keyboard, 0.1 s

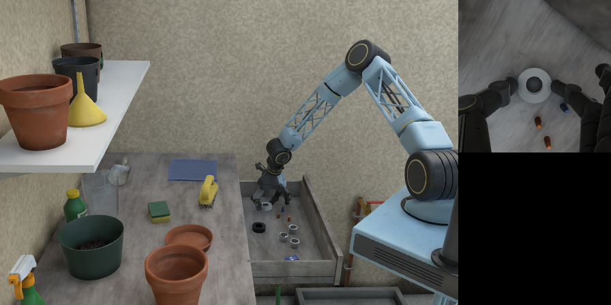R 177 956 1665, -11 96 24, 83 -4 55, 46, tips 0 -36 176, 30 95 176, 0 33 178, -30 95 176. Camera 993, 1 40 92, 100 -2 0

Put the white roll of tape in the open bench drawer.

> f2 x15
